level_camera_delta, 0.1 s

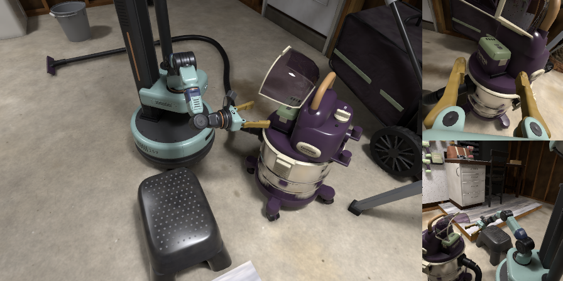R 161 580 668, 91 17 37, 37 0 -93, 96. Camera 1038, 0 73 68, 100 1 0

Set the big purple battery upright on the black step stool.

R524509498502499495491
